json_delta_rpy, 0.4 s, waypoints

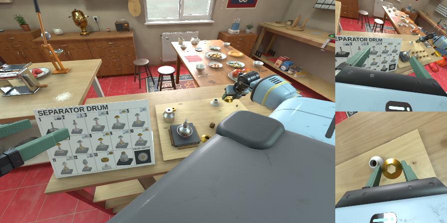R 395 -754 86, 37 -30 -88, -62 -78 0, 55. L 415 55 377, 49 -79 -38, -82 -56 12, 110. Base. Head -38 44. Camera 126 -51 585, 57 -44 -69, -62 -79 0

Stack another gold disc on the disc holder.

{"right": {"position": {"x": 0.0, "y": 144.4, "z": 39.2}, "rotation": {"roll": 0.5, "pitch": 0.3, "yaw": 10.5}, "grip": 0.41}, "left": {"position": {"x": 0.2, "y": 0.1, "z": -0.5}}, "base": {"forward": 0.1, "left": 0.0, "turn_left": 0.0}}
